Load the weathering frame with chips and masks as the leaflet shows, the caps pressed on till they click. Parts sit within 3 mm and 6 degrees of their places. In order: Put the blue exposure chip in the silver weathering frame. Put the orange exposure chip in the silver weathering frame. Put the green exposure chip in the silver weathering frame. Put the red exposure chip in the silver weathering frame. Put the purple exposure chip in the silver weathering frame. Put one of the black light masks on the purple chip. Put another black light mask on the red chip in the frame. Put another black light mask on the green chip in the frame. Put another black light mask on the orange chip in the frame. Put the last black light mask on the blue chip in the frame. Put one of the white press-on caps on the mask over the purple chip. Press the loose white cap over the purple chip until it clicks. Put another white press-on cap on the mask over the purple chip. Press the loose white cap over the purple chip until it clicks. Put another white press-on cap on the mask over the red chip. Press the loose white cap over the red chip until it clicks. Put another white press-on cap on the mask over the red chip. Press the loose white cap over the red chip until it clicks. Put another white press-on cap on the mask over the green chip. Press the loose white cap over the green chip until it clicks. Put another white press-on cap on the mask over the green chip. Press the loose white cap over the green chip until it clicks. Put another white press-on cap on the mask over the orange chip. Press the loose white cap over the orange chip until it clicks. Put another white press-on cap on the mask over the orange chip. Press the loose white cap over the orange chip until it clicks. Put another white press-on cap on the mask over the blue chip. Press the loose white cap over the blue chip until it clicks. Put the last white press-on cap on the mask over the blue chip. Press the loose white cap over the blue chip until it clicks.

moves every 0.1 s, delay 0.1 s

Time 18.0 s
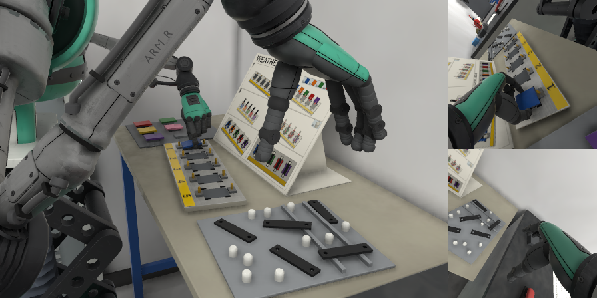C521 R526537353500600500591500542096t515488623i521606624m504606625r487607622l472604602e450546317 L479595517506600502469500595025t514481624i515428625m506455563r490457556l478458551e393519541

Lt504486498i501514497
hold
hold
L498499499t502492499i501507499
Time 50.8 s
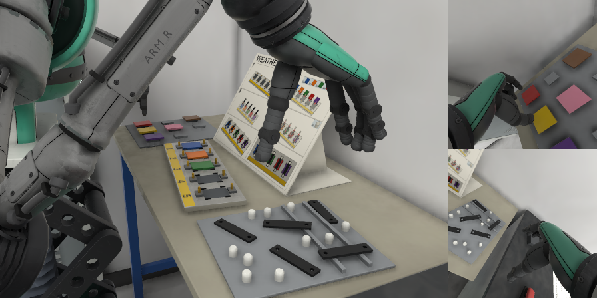C521 R526536353500600500591500542096t515488623i521606624m504606625r487607622l472604602e450546317 L433583565500600500532500405043t515493624i515414626m506457574r490459566l479461559e363499538

L489520517500492501500
L494518508
L498512502500499500500
L500507500
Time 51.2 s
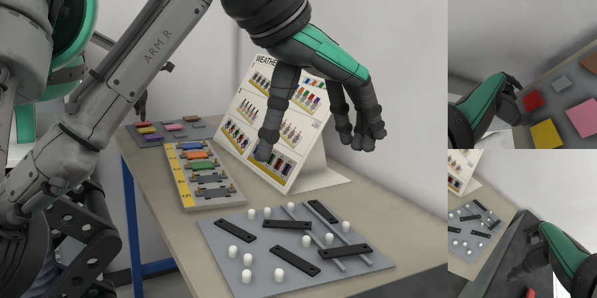C521 R526536353500600500591500542096t515488623i521606624m504606625r487607622l472604602e450546317 L430591570500600500542500409043t515493624i515414626m506457574r490459566l479461559e366500539

L500503500
hold
hold
L500500500
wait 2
L500506501t499495500i500505500
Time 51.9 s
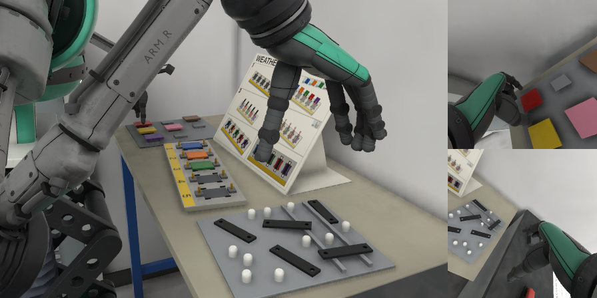C521 R526536353500600500591500542096t515488623i521606624m504606625r487607622l472604602e450546317 L430592570500600500542500409043t515493624i515414626m506457574r490459566l479461559e366501539

L500511503t499489500i500510500
L500513503t500489500i500511500
L500510502t500490500i500512500
Lt500492500i500506500
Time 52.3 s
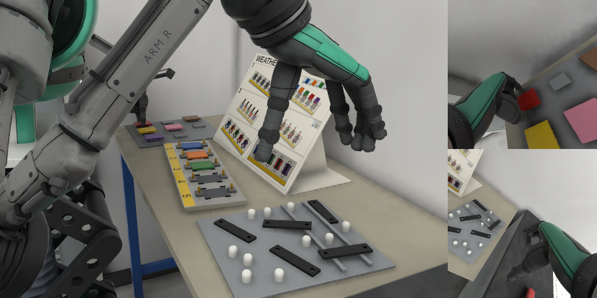C521 R526536353500600500591500542096t515488623i521606624m504606625r487607622l472604602e450546317 L430596571500600500542500409027t515483624i515424626m506457574r490459566l479461559e368501540

Lt500502500i500502500
Lt501497499i501507499m500500499r500500499l500500499
L500501500t501491498i502512497m500500497r500500497l500500498
Lt501486498i502514497l501500497
